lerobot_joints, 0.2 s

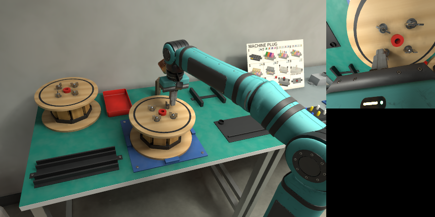R joints 6 -4 97 0 87 10, 618 -61 176, 0 0 -100, 28 96 0, 0. Camera 38 474 728, 61 -51 -60, -61 -79 5
{"j1.pos": 6.2, "j2.pos": -3.6, "j3.pos": 96.7, "j4.pos": -0.2, "j5.pos": 86.8, "j6.pos": 9.9, "grip.pos": 0}

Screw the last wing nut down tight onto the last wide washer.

{"j1.pos": 5.8, "j2.pos": -2.9, "j3.pos": 95.4, "j4.pos": -0.2, "j5.pos": 87.5, "j6.pos": 9.8, "grip.pos": 16}
